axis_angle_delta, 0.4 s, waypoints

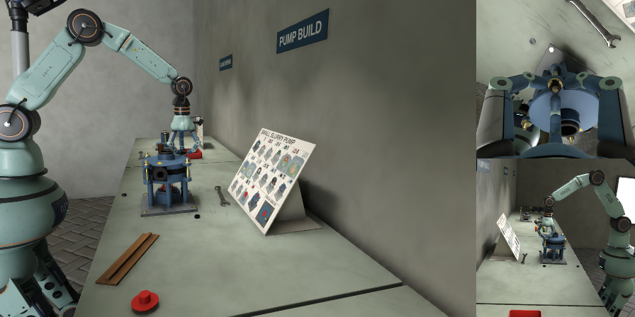R 519 37 1026, 0 0 -100, 3 -100 0, 28, tips 0 -22 133, 19 11 133, -19 11 132. Base. Camera 412 -1109 1258, 27 94 -22, 96 -27 1

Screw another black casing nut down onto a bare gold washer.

position: 0.0 0.0 0.8; gripper: 2.9; thumb: 0.0 0.0 0.0; index: 0.0 0.1 0.0; middle: 0.0 0.0 -0.1
base: 0.0 0.0 0.0
